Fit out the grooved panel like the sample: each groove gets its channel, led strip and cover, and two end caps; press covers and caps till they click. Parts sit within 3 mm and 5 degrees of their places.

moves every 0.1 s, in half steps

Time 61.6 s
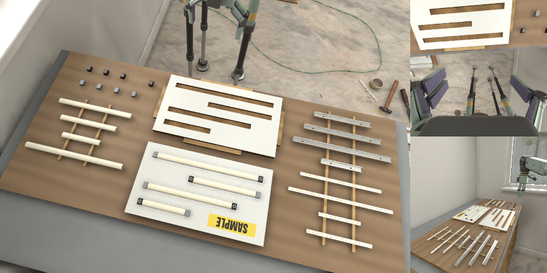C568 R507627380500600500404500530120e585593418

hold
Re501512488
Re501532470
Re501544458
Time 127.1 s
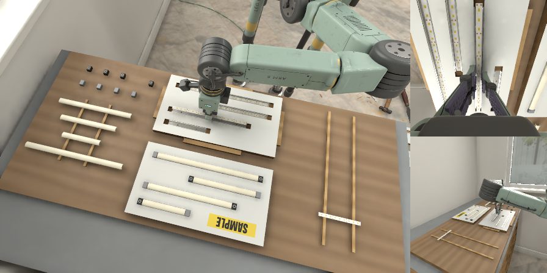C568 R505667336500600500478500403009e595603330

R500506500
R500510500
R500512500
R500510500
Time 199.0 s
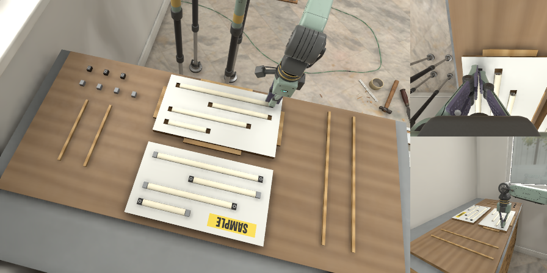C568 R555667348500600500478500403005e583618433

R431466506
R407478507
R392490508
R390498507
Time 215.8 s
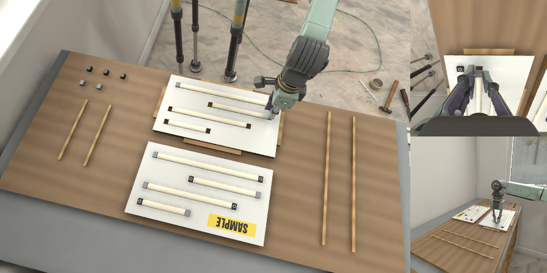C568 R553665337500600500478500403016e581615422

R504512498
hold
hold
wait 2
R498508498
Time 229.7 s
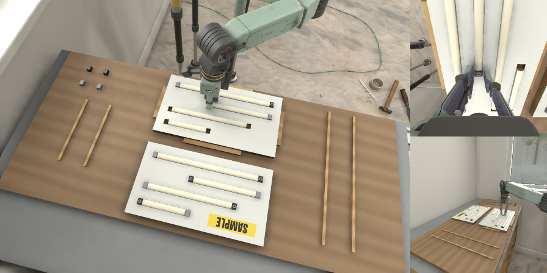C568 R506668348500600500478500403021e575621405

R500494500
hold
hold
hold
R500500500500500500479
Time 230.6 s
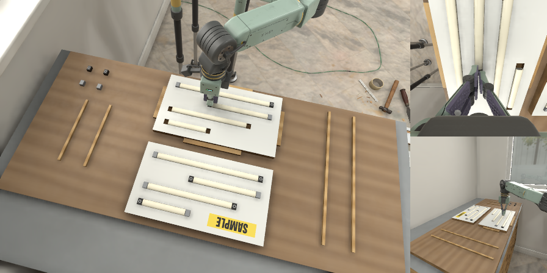C568 R506668348500600500478500403000e575620405

hold
R500504500
R500510500
R500516500
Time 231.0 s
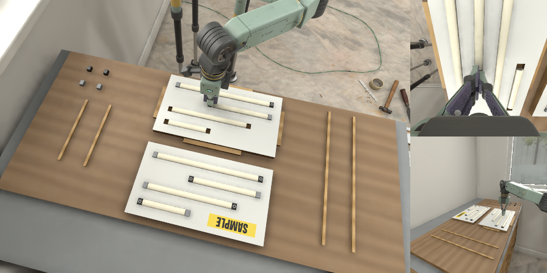C568 R506669348500600500478500403000e575621405

R500520500
R500524500
R500532500
R500534500
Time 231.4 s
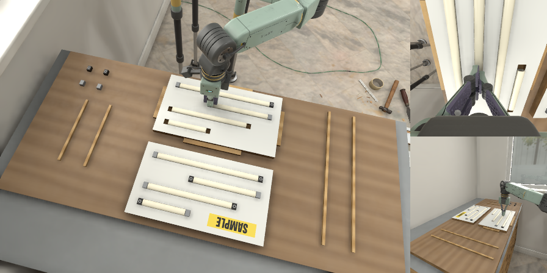C568 R506670348500600499478499403000e575621405

R500536500
R500528500
R500518500
R500510500
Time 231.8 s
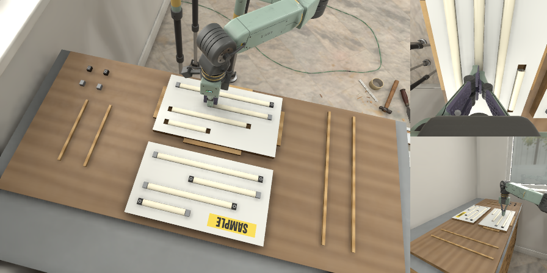C568 R506670348500600500478500403000e575621405

R500504500
R500502500
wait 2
R496488502500500500524
R487474505
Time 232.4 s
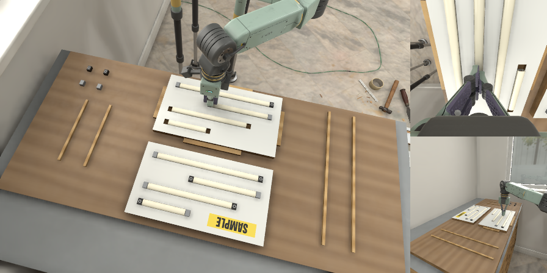C568 R506669348500600500478500403000e575621405

R460464514
R429466524
R406480531
R395492536
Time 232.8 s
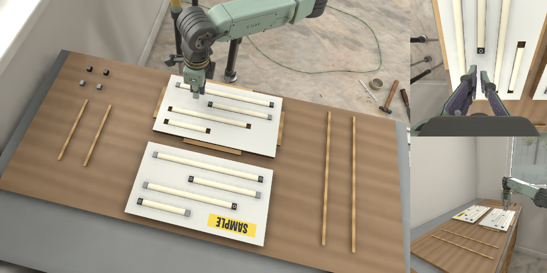C568 R492662353500600500478500403011e570615398

R391500538
R389502539
R387502539
R389502539
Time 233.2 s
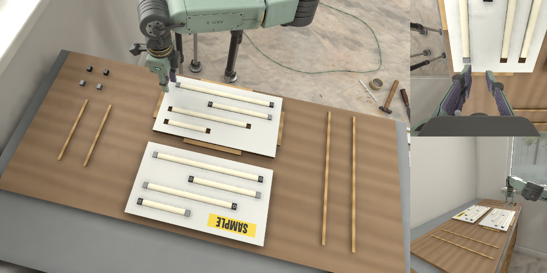C568 R469662361500600500478500403030e556609383

R389502537
R391502536
R391502538
R389504537
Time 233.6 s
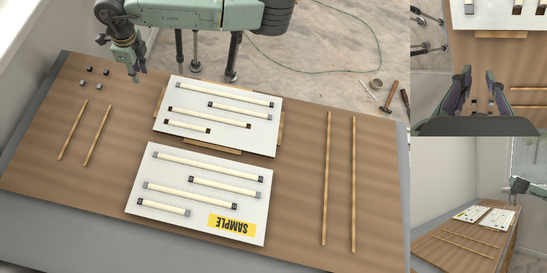C568 R446663369501600500478500403030e536604370

R395502534
R402502533e399494466
R416502529
R433502522
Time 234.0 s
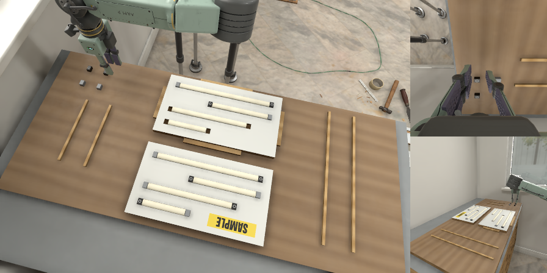C568 R425663376501600500478500403030e514601363

R454500517
R471500511
hold
R496500500
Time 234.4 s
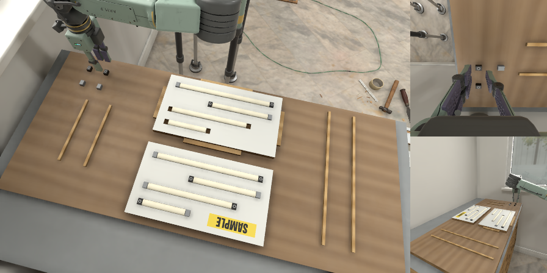C568 R418663379500600500478500403030e506600362

R500500500
hold
R500502500
R500512500
R500522500
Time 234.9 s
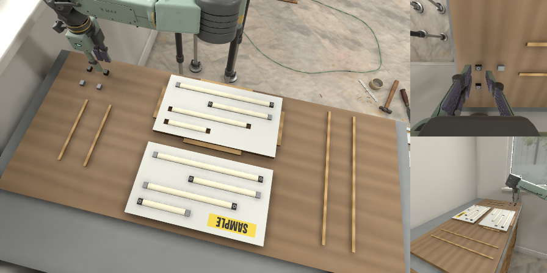C568 R418664379500600500478500403030e506601361

R500534500
R500540500
R500534500
R500522500
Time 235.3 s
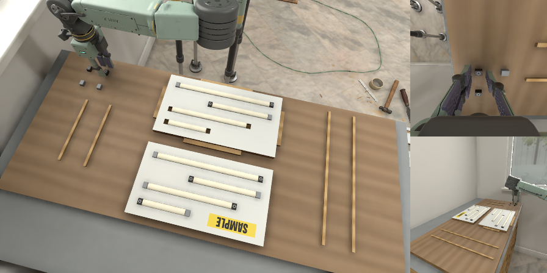C568 R417671379500600500478500403030e506604360

R500510500
hold
hold
R500500500500500500470
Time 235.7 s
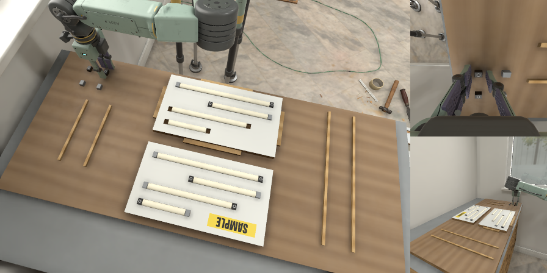C568 R417673379500600500478500403030e506605360

hold
hold
hold
hold
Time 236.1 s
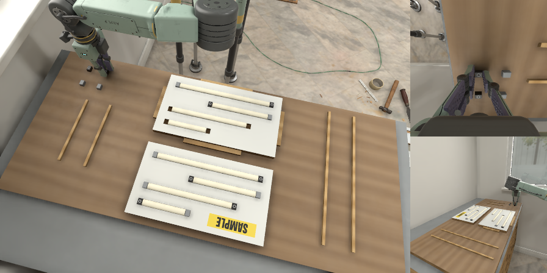C568 R417673379500600500478500403017e506605360

hold
R500498500
R502486500
R506472497
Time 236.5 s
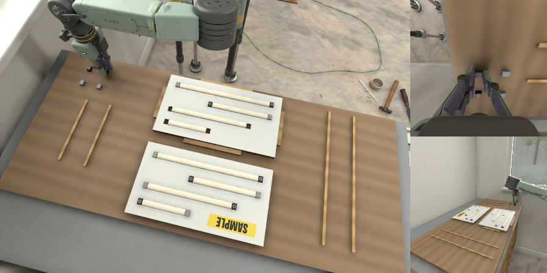C568 R418671379500600500478500403016e506604360

R525458489
R551450480
R576460471
R591478462
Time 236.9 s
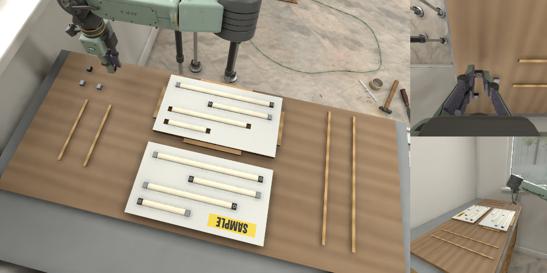C568 R430662374499600500478499403016e518601364

R597492459
R600498457
R602500457
R602500457
